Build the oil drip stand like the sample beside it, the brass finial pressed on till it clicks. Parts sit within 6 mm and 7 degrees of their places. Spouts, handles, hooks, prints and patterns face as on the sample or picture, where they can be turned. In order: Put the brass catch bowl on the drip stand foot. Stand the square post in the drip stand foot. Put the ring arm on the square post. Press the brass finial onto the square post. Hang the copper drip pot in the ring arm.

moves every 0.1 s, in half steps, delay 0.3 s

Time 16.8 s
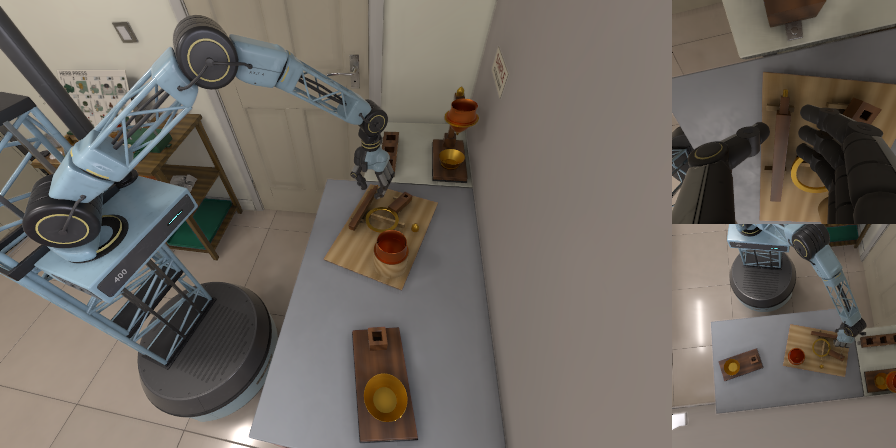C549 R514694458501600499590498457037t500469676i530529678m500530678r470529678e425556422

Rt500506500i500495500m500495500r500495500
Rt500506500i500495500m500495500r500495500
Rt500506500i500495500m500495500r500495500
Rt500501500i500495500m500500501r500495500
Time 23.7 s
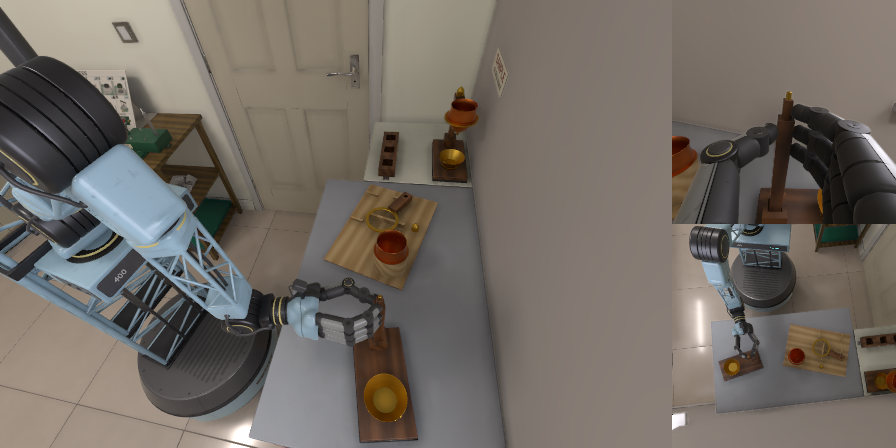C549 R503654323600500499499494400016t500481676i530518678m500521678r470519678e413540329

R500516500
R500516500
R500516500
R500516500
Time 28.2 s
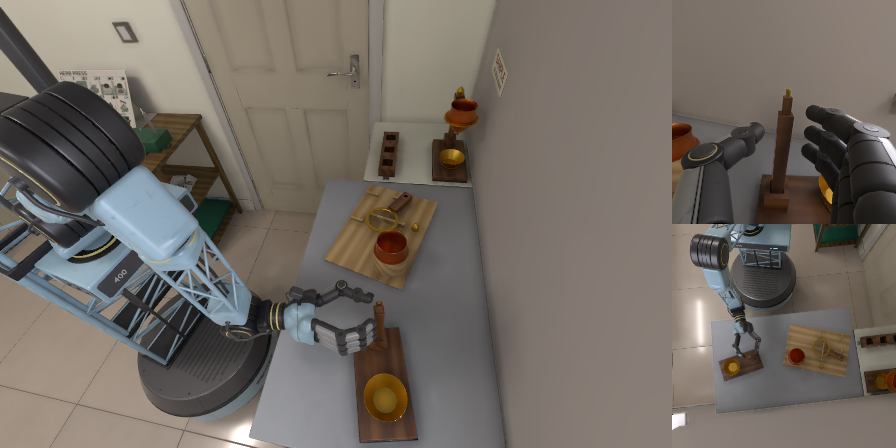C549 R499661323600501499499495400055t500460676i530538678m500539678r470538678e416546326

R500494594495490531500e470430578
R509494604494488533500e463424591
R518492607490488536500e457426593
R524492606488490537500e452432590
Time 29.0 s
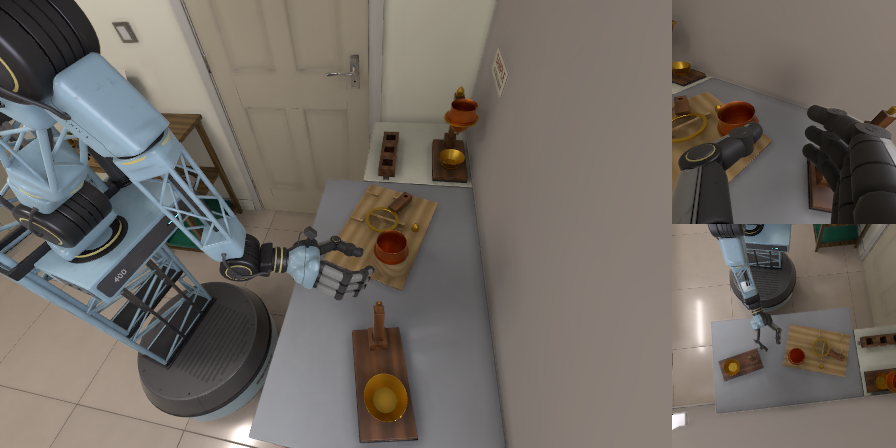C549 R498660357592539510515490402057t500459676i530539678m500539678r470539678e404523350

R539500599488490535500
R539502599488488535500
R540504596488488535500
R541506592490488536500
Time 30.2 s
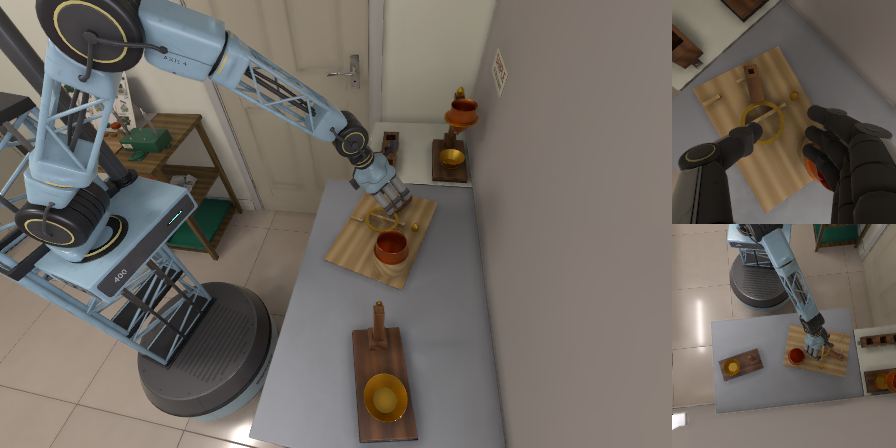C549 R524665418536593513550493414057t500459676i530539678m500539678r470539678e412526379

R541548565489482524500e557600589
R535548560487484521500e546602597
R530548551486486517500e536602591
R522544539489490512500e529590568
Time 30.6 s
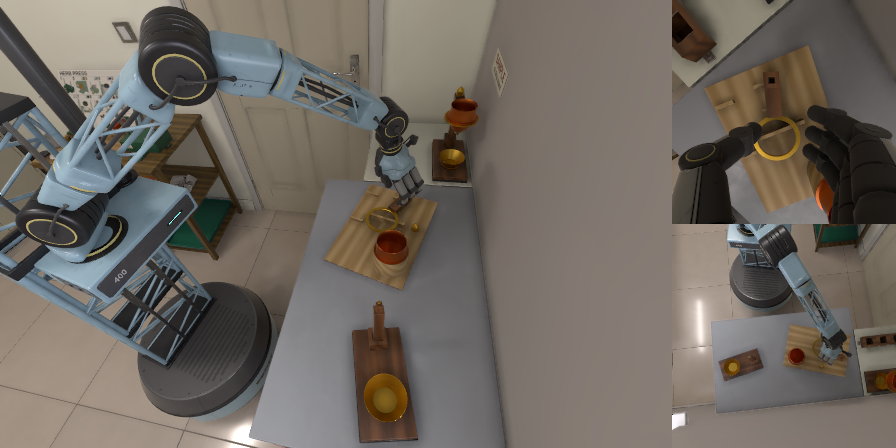C549 R533674434513599510563499422057t500459676i530539678m500539678r470539678e428546388

R515538529492494509500e521572542
R508526512
R506516505
R501506502
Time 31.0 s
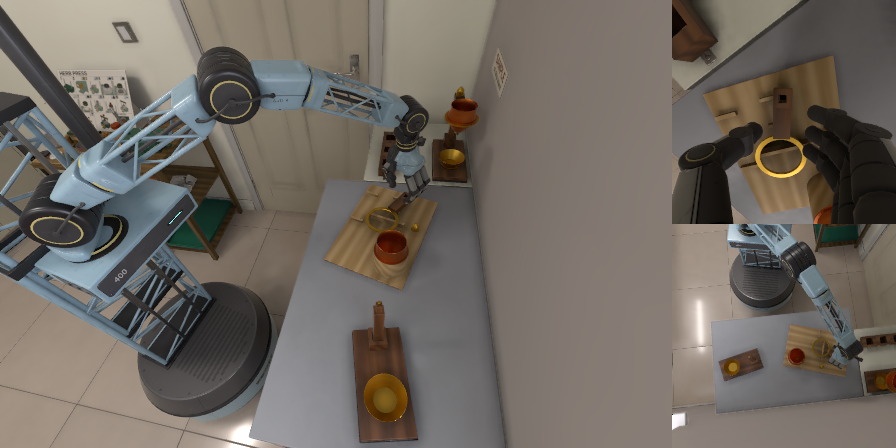C549 R538684444500600502570501429057t500459676i530539678m500539678r470539678e437567406

R500504500
hold
R499500498500498500500
hold
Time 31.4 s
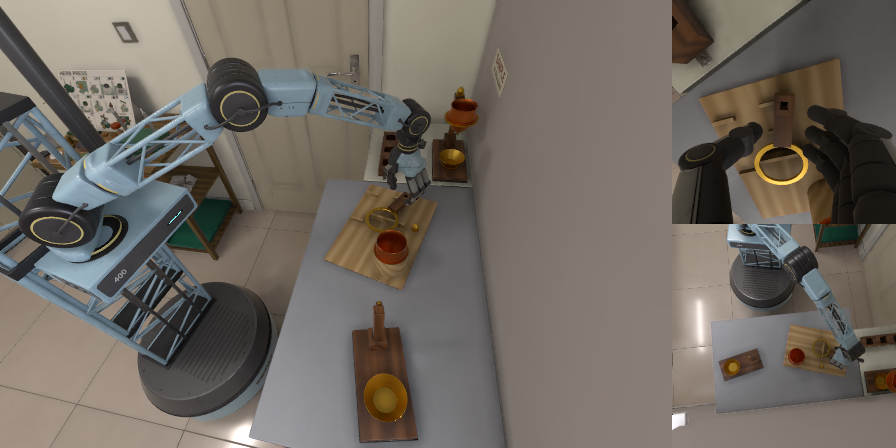C549 R539687445499600501570501429057t500459676i530539678m500539678r470539678e439574409

R500500500500500500500
Rt500501500i500499500m500498500r500498500
R500514500t500505500i500495500m500495500r500495500
R502530501498500499500m500495500r500495500
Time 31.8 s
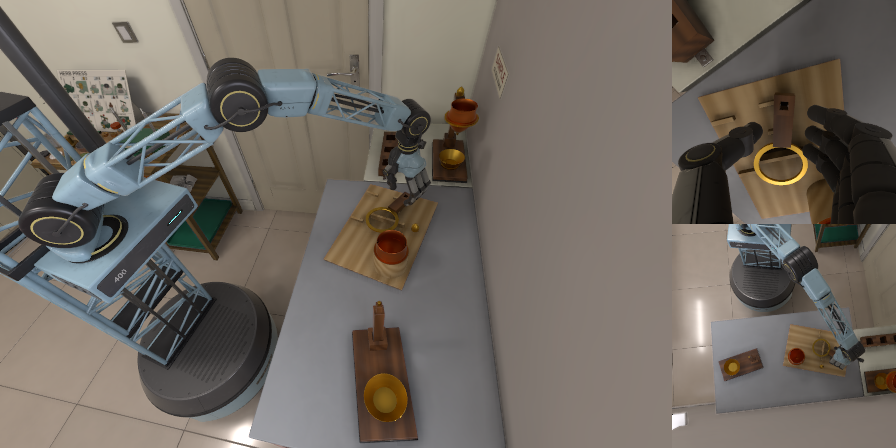C549 R539688445499600501571501430057t500459676i530539678m500539678r470539678e439574409

R502538501t500505500i500495500m500495500r500495500
R501536502t500505500i500495500m500495500r500495500
R499532498t500505500i500495500m500495500r500495500
R500528500t500505500i500495500m500495500r500495500
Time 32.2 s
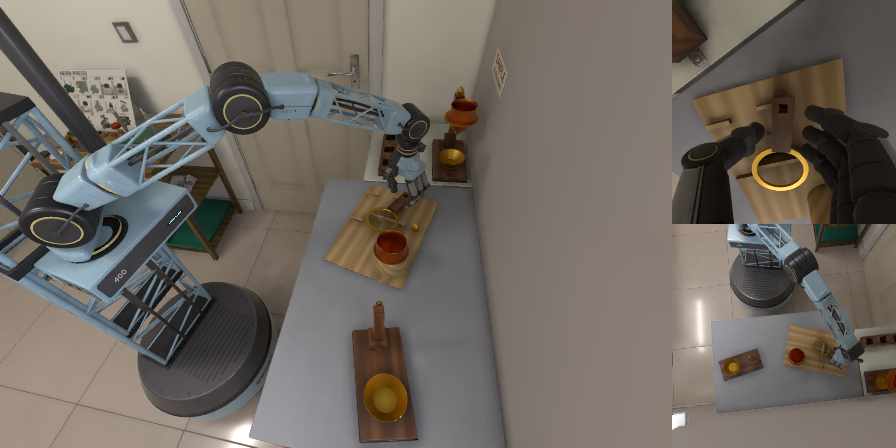C549 R540692445499600500571500429050t500462676i530535678m500535678r470535678e440576409

R500516500t500505500i500495500m500495500r500495500
Rt500505500i500495500m500495500r500495500
Rt500505500i500495500m500495500r500495500
R500500500t500501500i500495500m500495500r500495500
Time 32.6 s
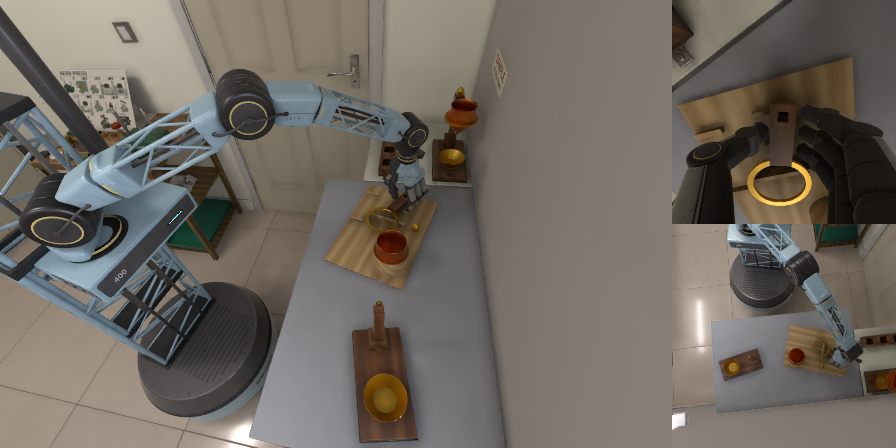C549 R540698446499600500571500429038t500468676i530529678m500529678r470529678e441580410

Rt500499500i500499500m500494500r500495500
Rt500508498i500497499m500497499r500497499
Rt500518494i500493497m500494497r500494497
Rt500526490i500489496m500490496r500490496
Rt500524491m500489496
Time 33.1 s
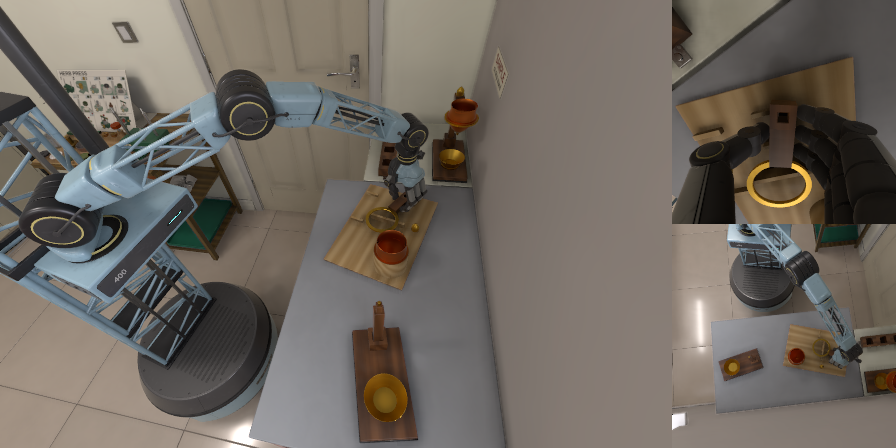C549 R540698446499600500571500429031t500469676i530524678m500523679r470523678e441580410

Ri500488496m500488496r500489496
R499496498500498500500
R499478498
R499454498500498500500
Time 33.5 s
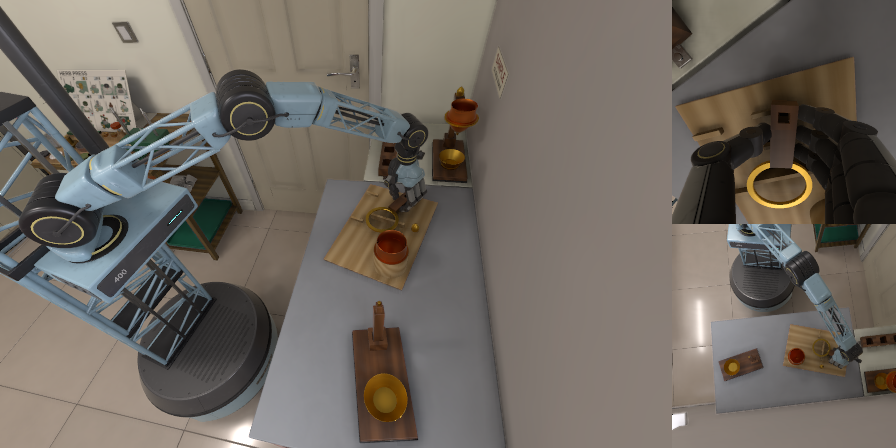C549 R540699446499600500571500429028t500473675i530524678m500524678r470524678e441580410

R494426487
R488408474
R483402457
R479406444499498502500
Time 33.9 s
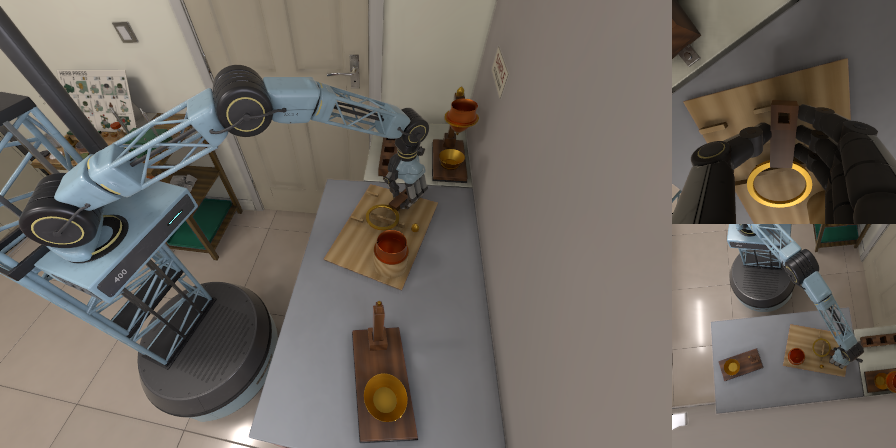C549 R540693445500600500572500430028t500473675i530524677m500524678r470524678e440578410

R476414434499496502500
R477418425499496502500
R478422421499494502500
R481428418499494502500
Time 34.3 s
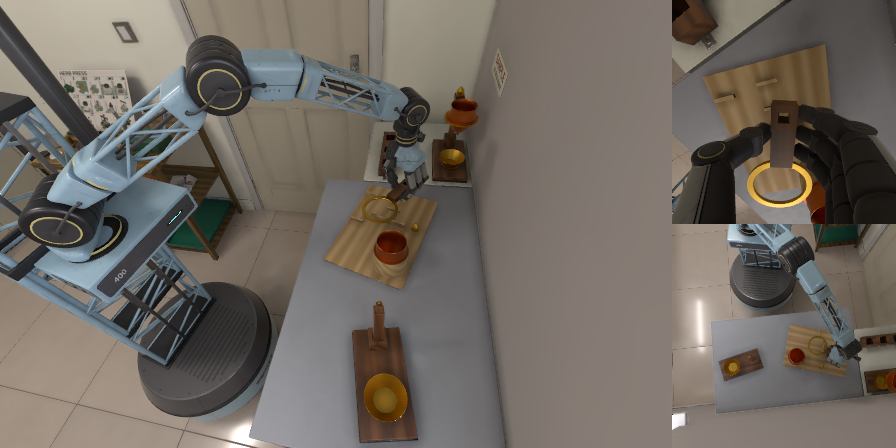C549 R536673435500600499572500431028t500473675i530524677m500524678r470524678e435561404

R482434414499490504500
R484436409499488504500
R486440406499486502500
R485446404499484502500
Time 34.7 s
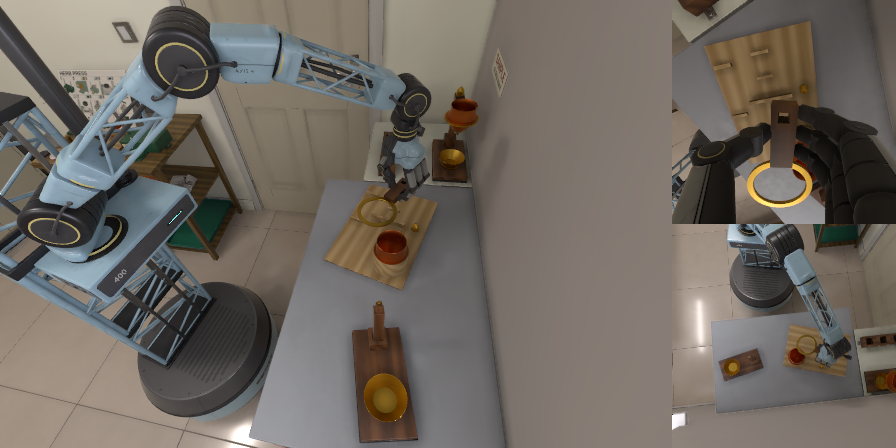C549 R531657419499600499575500434028t500473675i530524677m500524678r470524678e428546395

R487450402499484502500
R486456400499484502500
R485460398500482500500
R483464398500480500500
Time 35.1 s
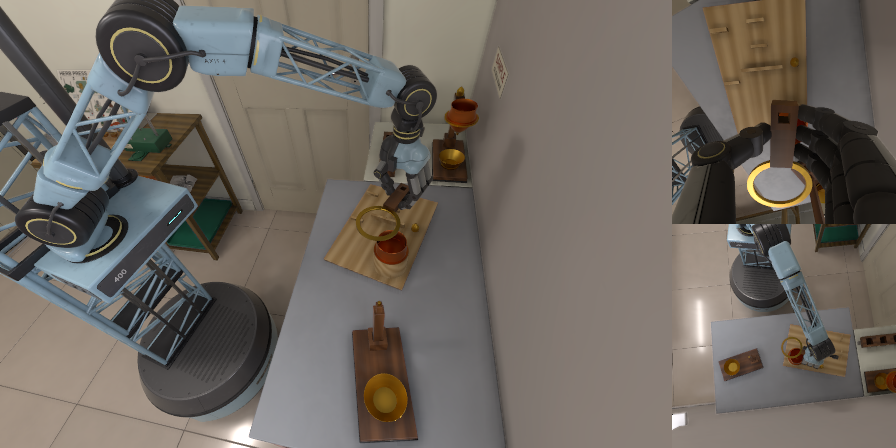C549 R527645399498600499582502443028t500473675i530524677m500524678r470524678e422537384

R482470395498478501500
R482472395498478501500
R480478393500476500500
R480480393500474500500
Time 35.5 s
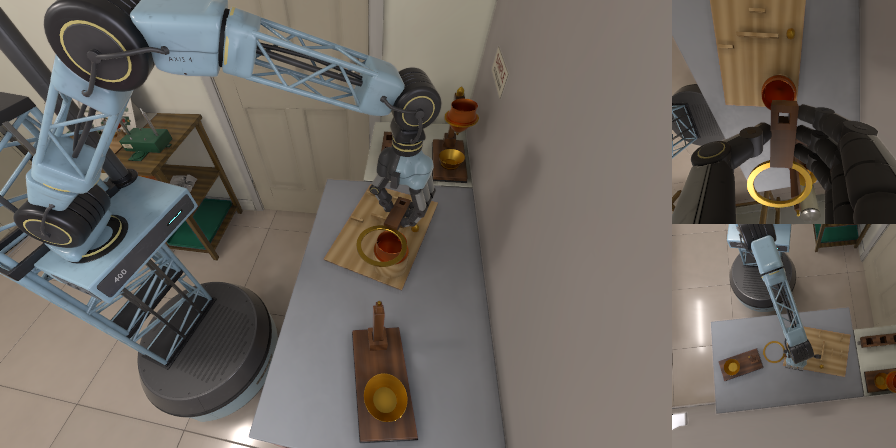C549 R524637377498600499589502455028t500473675i530524677m500524678r470524678e417531372

R477484392500474500500e480490441
R478488394498474501500
R475492393498472501500
R476496394500472500500
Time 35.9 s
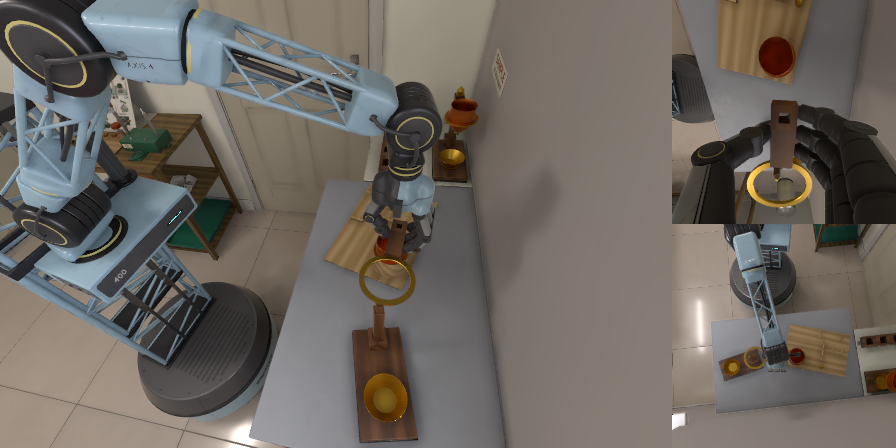C549 R520633354498600499596501472028t500473675i530524677m500524678r470524678e411527361

R475502397500472500500
R476506403498474501500
R481510424498484501500
R487514450500492500500
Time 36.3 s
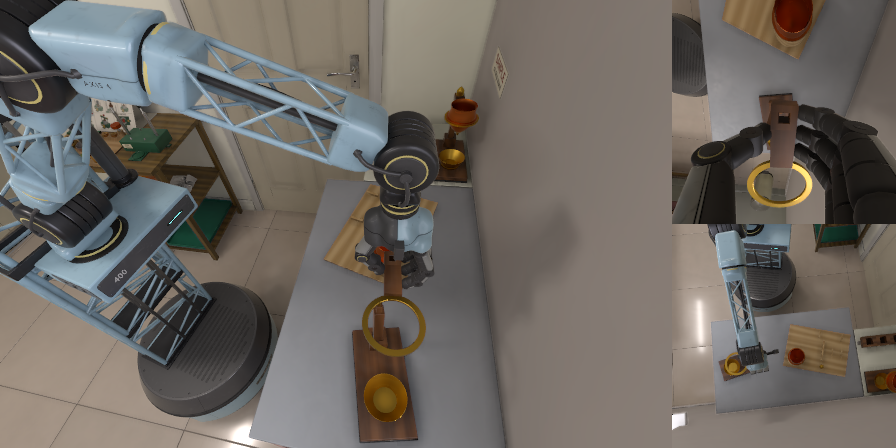C549 R514632332499600500600501493028t500473675i530524677m500524678r470524678e407525350

R492512475
R496508489
R499504498
R500504500
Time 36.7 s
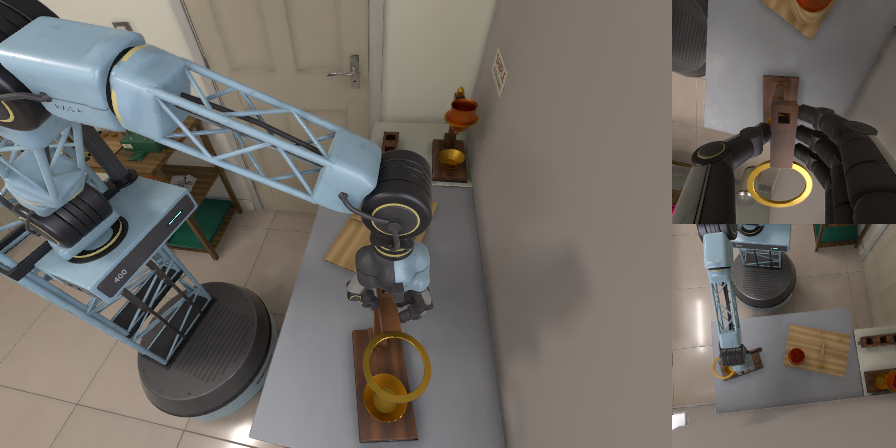C549 R510635317499600500600501504028t500473675i530524677m500524678r470524678e405526342

hold
hold
hold
R498500501
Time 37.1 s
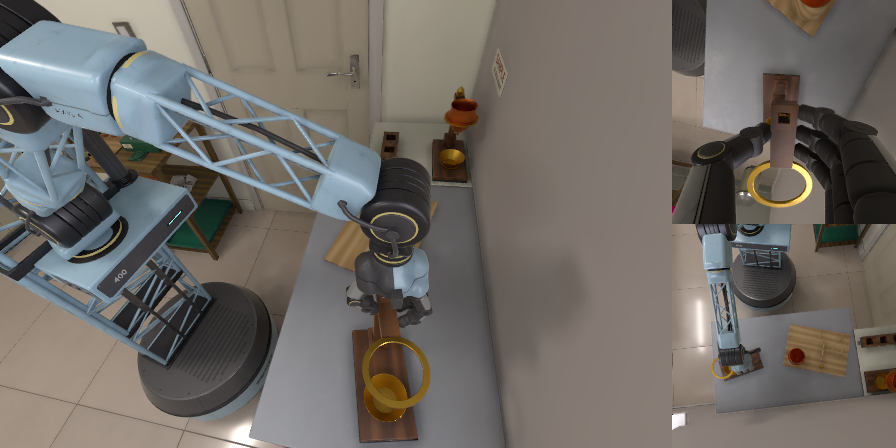C549 R510636316499600500600501504028t500473675i530524677m500524678r470524678e405527341

R494502502500498500500
R492506502500496500500
R494506502499496498500
R494506502499496498500
R492506502500496500500
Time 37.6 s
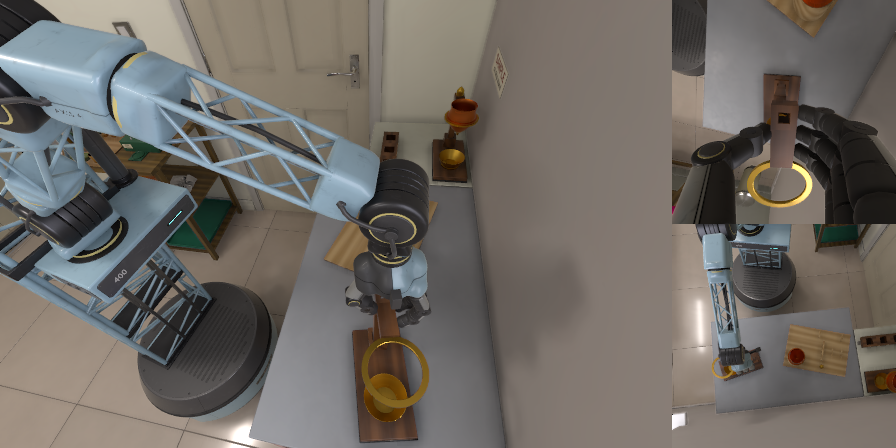C549 R509637317499600500600501505028t500473675i530524677m500524678r470524678e405526341

R494508502
R498508501500498500500
R498508501
R498508501
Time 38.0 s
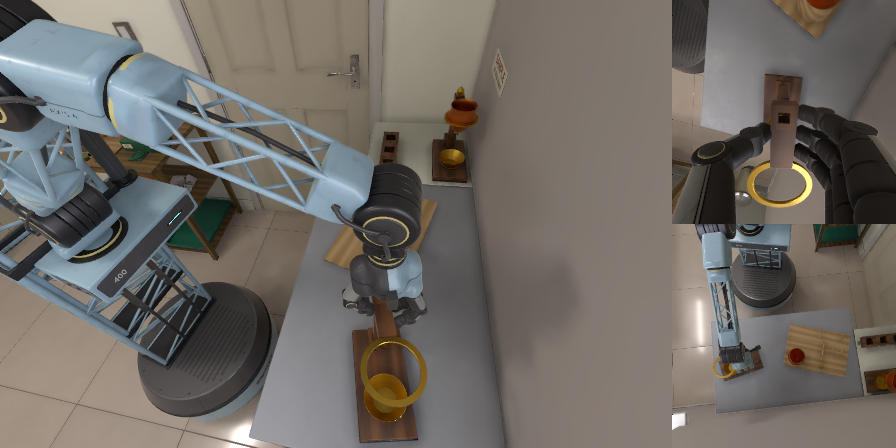C549 R508639317499600500600501508028t500473675i530524677m500524678r470524678e404526340

R498510501
R500510500
R500510500
R500508500
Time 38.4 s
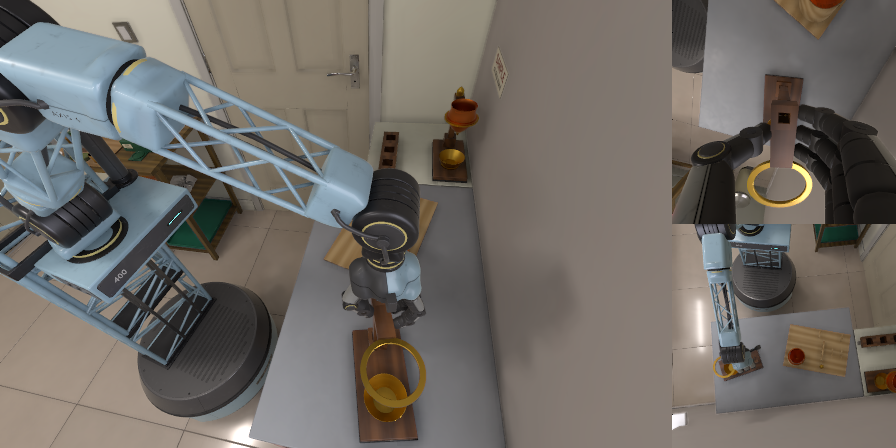C549 R508641317499600500600501508028t500473675i530524677m500524678r470524678e404526340

R498510501
R500510500
R500510500
R500508500
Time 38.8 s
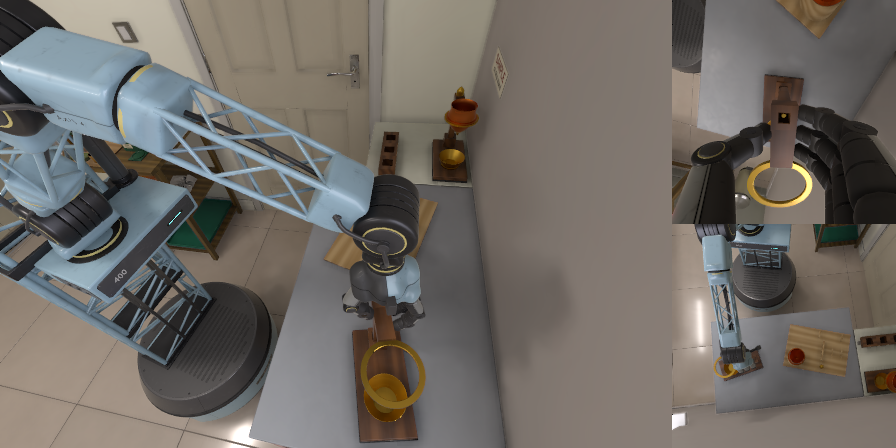C549 R508644317499600500600501508028t500473675i530524677m500524678r470524678e405527340

R500508500
R500508500
R500510500
R498510501
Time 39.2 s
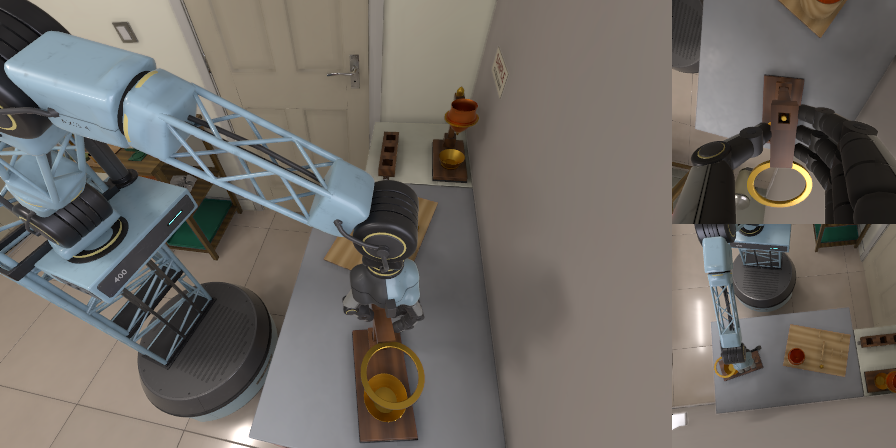C549 R508646317499600500600501508028t500473675i530524677m500524678r470524678e405527340

R498506501
hold
R500500500
hold
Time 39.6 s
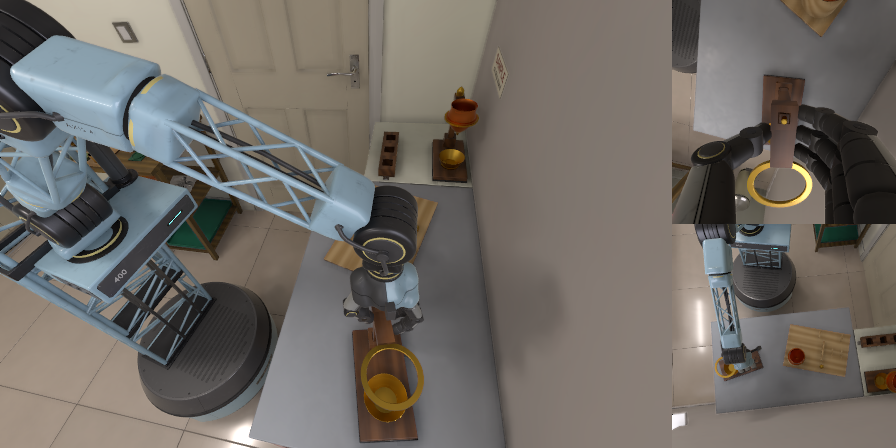C549 R508648317499600500600501508028t500473675i530524677m500524678r470524678e406528339

hold
Rt500516495i500495499m500491498r500495499
Rt500502503i500513504m500507504r500511503
Rt500471508i500560502m500531506r500560502
Rt500443503i500589486m500555502r500589486
R500502500t500444499i500579476m500548499r500581476
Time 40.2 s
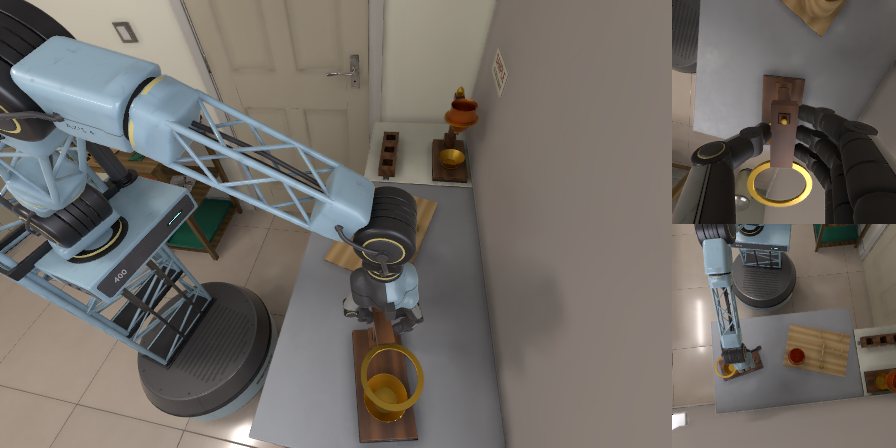C549 R508648317499600500600501508028t500473675i530525678m500524678r470525678e406528339

Rt500460494i500544477m500532495
Rt500479494i500518487m500518495r500518486
Rt500491497i500507494
Rt500494497i500503497m500506498r500505496
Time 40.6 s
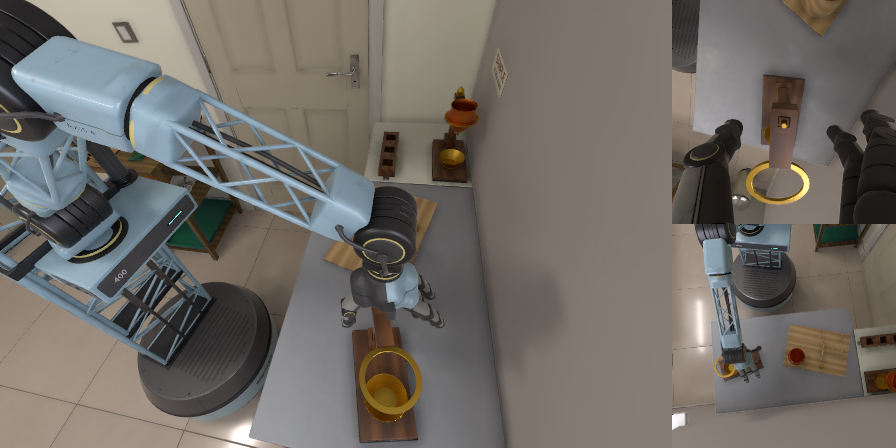C549 R508649317499600500600501508131t500423681i530613666m500577682r470614666e406528339

R500494500t500500498m500498499r500504496
R500482500t500504499m500494500
R501476504t500508499m500491499
R501482510502502499500t500509499m500490499
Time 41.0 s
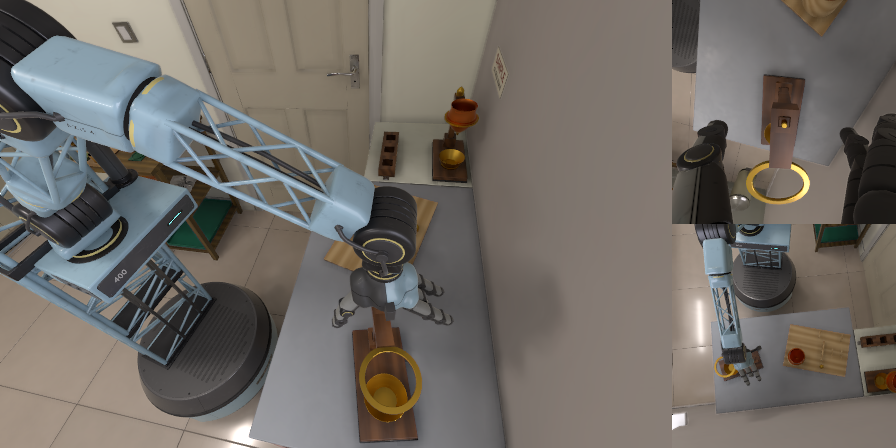C549 R508648317499600500600501508152t500410677i530621660m500589678r470623659e406528339

R507492523502508499500t500510500m500490500
R513500542504514499500t500508500m500490500
R519504561508520500500t500507500m500490500
R522510573510526497500t500506500m500489500
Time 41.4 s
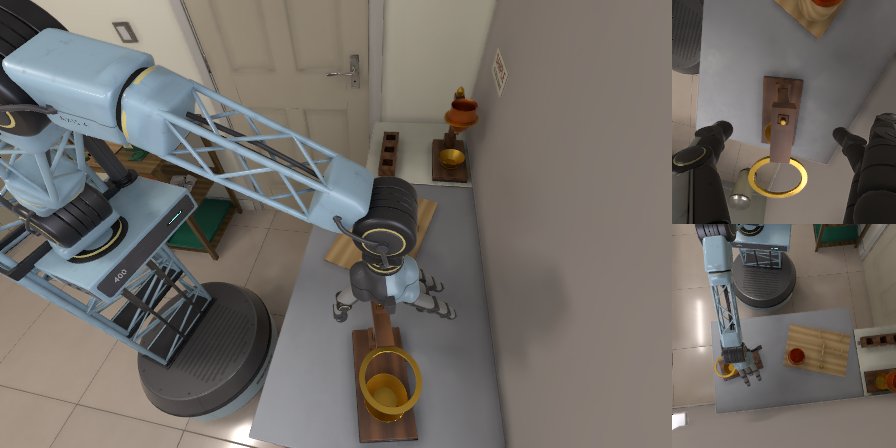C549 R508645319500600500600500507135t500419676i530620662m500577678r470624657e405527340

R525514580510530497500t500507500m500489500
R524516585511530495500t500507500m500489500
R526518584511528495500t500508499m500489500
R523520581511528495500t500508499m500489500
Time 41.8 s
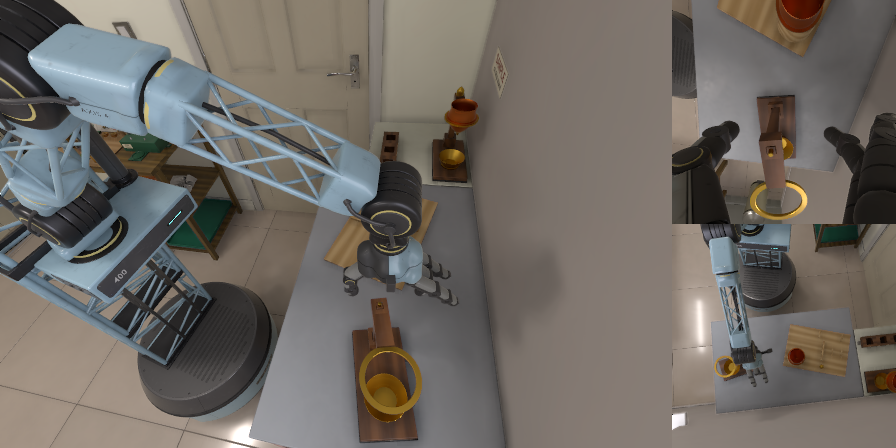C549 R513646332502600505600499491114t500427676i530620662m500565678r470624657e407528344

R523524583510530493500t500509500m500488500
R524526585512530492500t500509500m500488500
R525526582512530492500t500509500m500488500
R527530580510530493500t500509500m500489500
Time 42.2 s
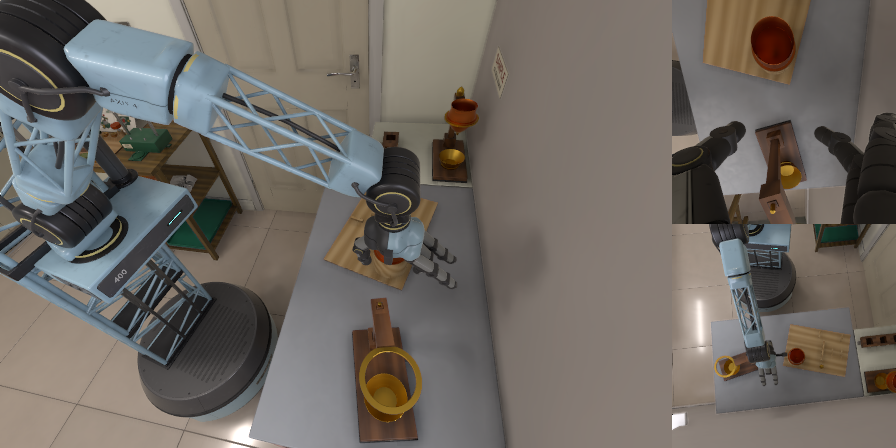C549 R518650350507599511595497469092t500436676i530619662m500551678r470624657e410528350

R525532580510528493500t500509500m500495500
R525532580510528493500t500510500m500496500
R524536578508530493500t500511500
R525538580508530493500t500512500
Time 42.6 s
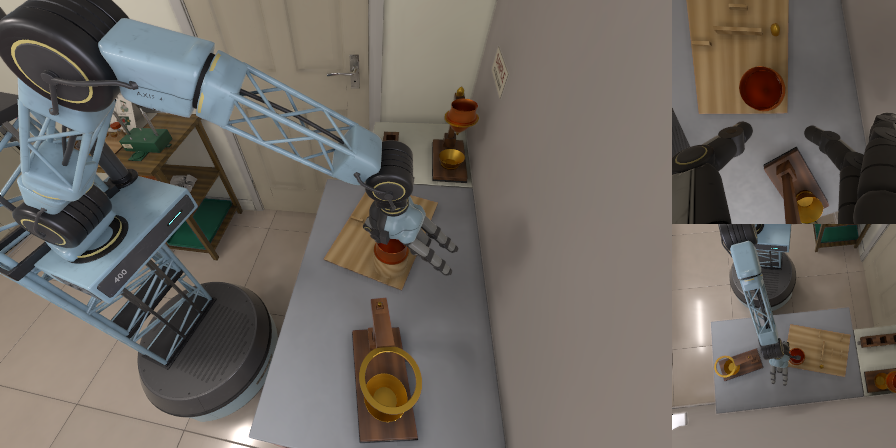C549 R524657368515598516585496448068t500446676i530619662m500537678r470624657e414530357

R527540582508530493500t500501500m500497500
R528540577506530494500t500507499i500503497m500486497r500496503
R527542580506530494500t500502500i500505495m500500499r500501500
R526544578504532493500t500505500m500504501r500501499
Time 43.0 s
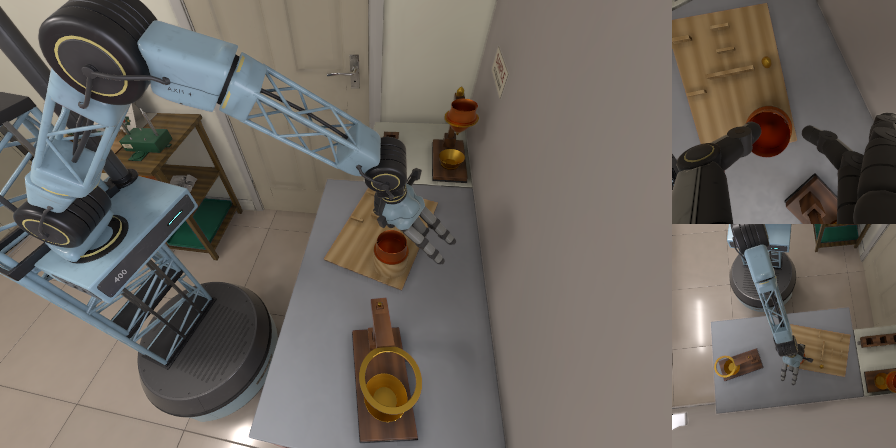C549 R530664385523596518571496430054t500458676i530619662m500535678r470624657e418533366

R525548576504532493500i500505496
R527550575503530491500t500503500m500503501
R525548568503528491500i500505496
R520542559501524491500i500504496
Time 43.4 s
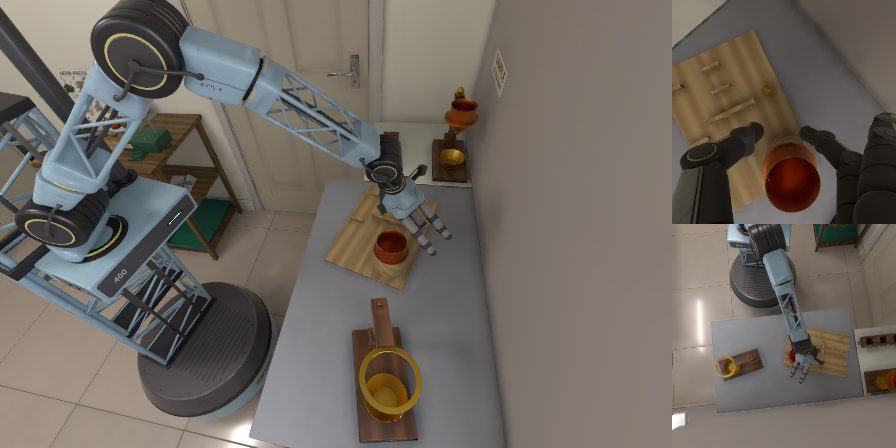C549 R537674401531594515553496415048t500461676i530619662m500533678r470624657e423538379

R515534543500518494500i500502498
R511526528501510496500
R507518515
R504510505499502498500
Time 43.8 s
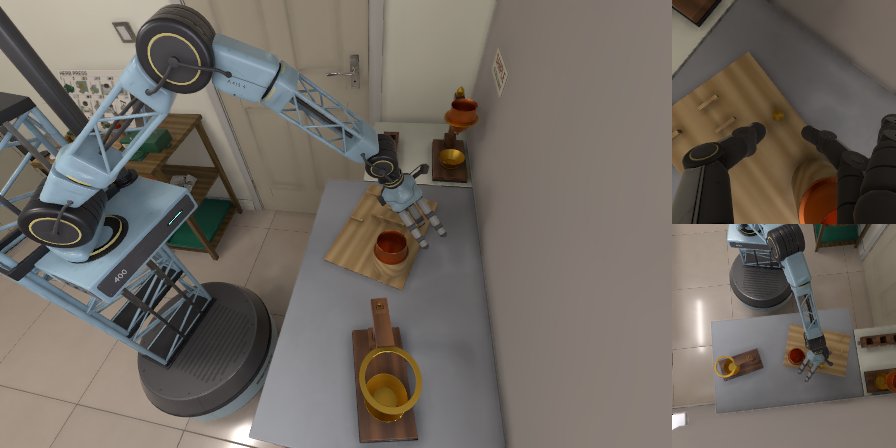C549 R542685416539592509534495406048t500463676i530624657m500534678r470624657e427547399

R502506501
R500504500
hold
R500500500
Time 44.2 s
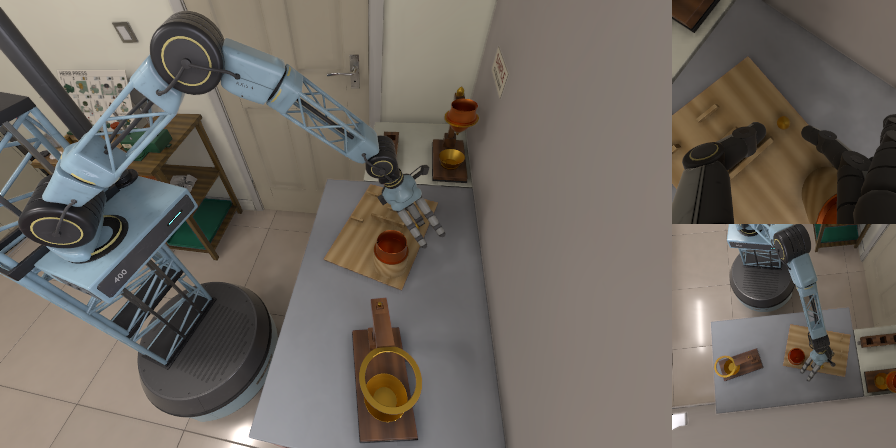C549 R544687418540591509532495405048t500463676i530624657m500534678r470624657e428549402

hold
hold
hold
R504520499t500503500m500496500
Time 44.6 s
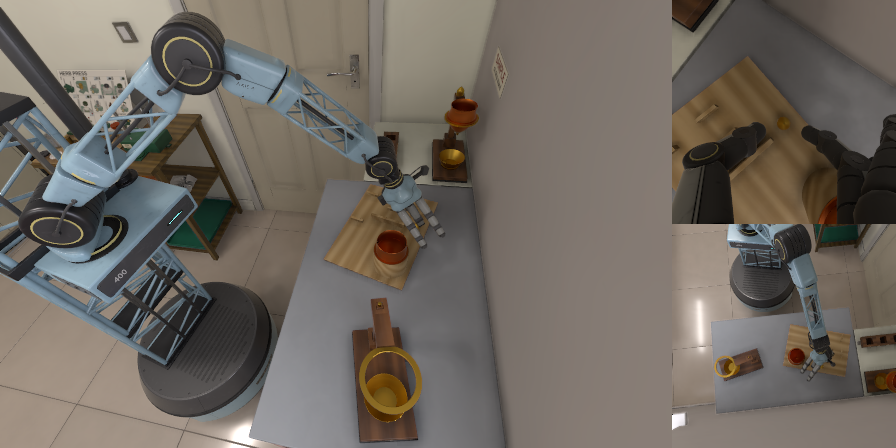C549 R544688418540591509532495405048t500463676i530624657m500534678r470624657e428549402

R508542498t500505500m500494500
R510554497t500505500
R508548498t500505500m500494500
R508540498t500505500m500494500
R506534500t500505500m500494500
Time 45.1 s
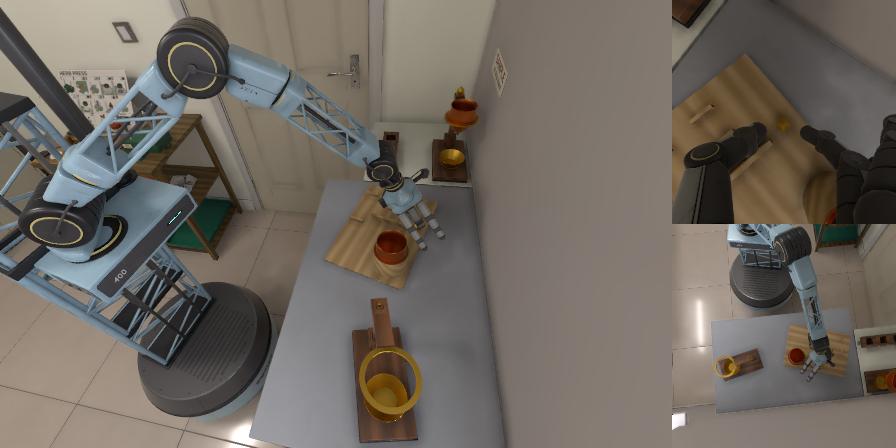C549 R545692418540591508532495405043t500465676i530624657m500531678r470624657e430552402

R504518501t500505500m500494500
Rt500505500m500494500
R499498498t500505500m500494500
Rt500501500m500498499
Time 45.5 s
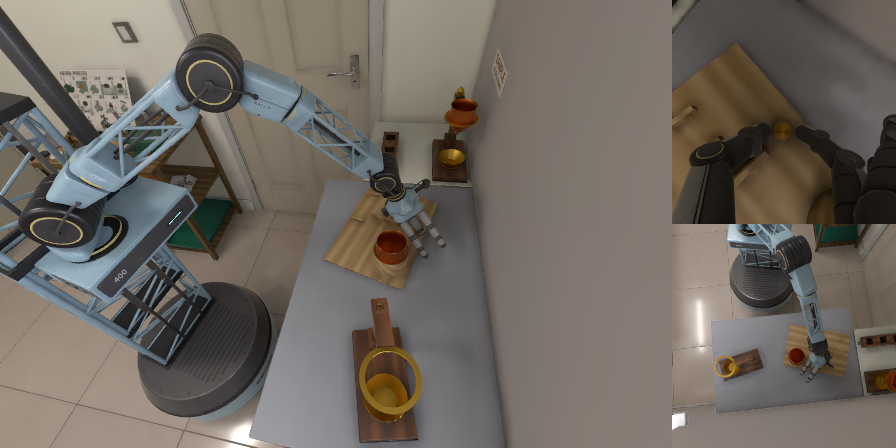C549 R546701418540591509532495405030t500471676i530624657m500524678r470624657e434559402

Rt500508497i500497502m500487494r500498502
Rt500516494i500493506m500474488r500496504
Rt500523490i500492506m500466483r500493506
Rt500522491i500492506m500468484r500492506
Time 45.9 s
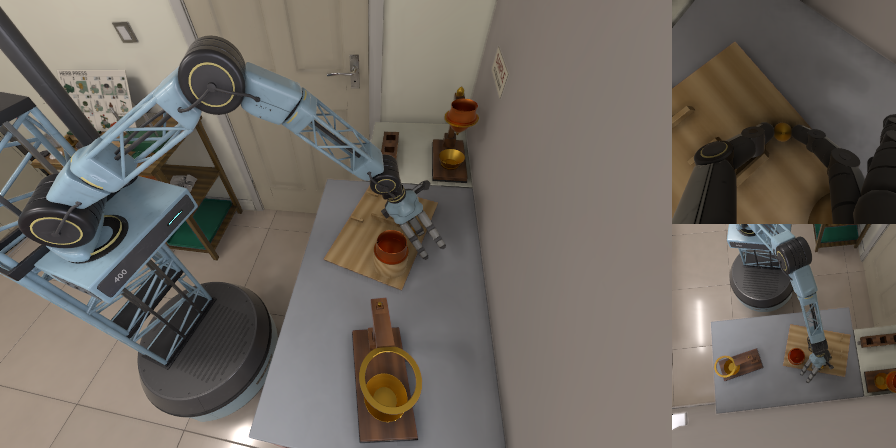C549 R546702418540591509532495405023t500474676i530624657m500521679r470624657e434560402

Rt500522491i500492506m500468484r500492506
Ri500492505r500492506
R500496500i500492505r500492505
R499478498i500492505r500492505
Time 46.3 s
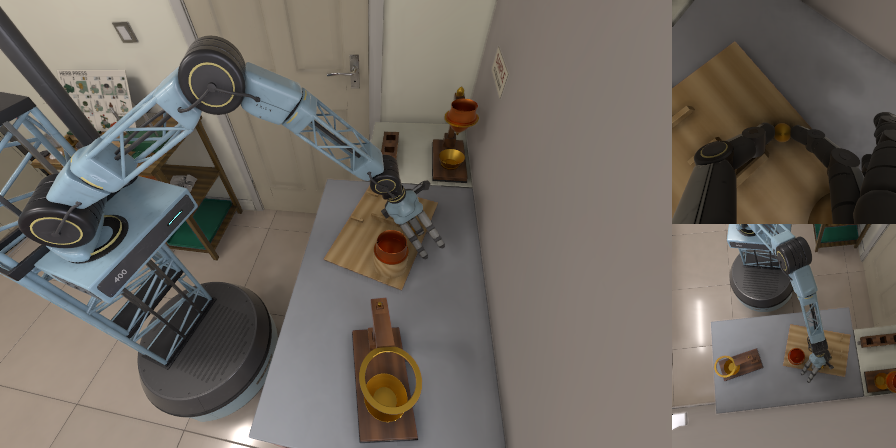C549 R546702418540591509532495405019t500476675i530616664m500518677r470618662e434560402

R500458494501500498500i500492505r500492505
R501434477501504498500i500492505r500492505
R503420455500506500500i500491504r500492504
R500416439501508502500i500494503r500492504e474448468
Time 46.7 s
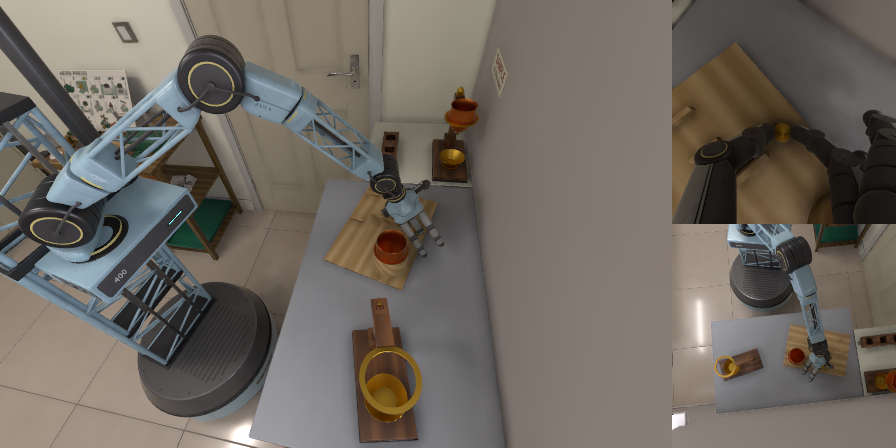C549 R546701418540591509532495405019t500476675i530606670m500518677r470608669e434559402

R497420430501510502500e473450466
R494424425500512500500e470450470
R490424426498512501500e469452474
R487428423499512502500e467454475
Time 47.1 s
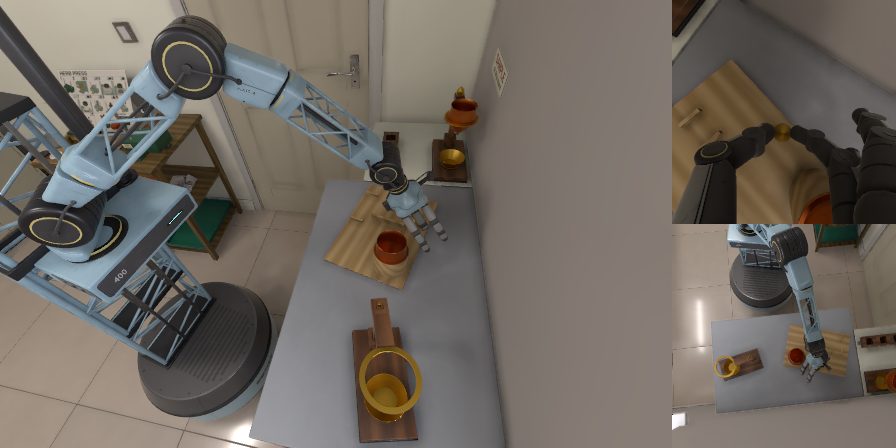C549 R546683407541591507527495404019t500476675i530596676m500518677r470597675e427546395

R485430419501514502500
R479432419500514500500
R475434420498514501500
R473436418499514502500
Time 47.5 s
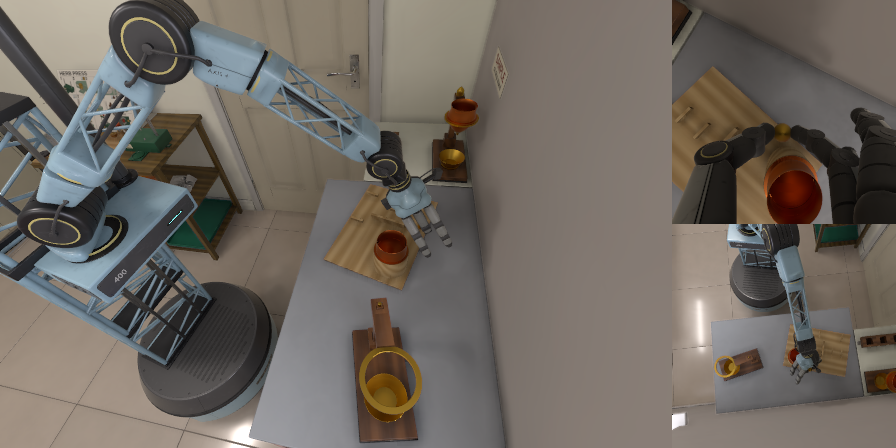C549 R544669393541591503519495402019t500476675i530596676m500518677r470596676e422538391

R470440417501514502500
R468442416500516500500
R463444415500516500500
R460450416501516502500
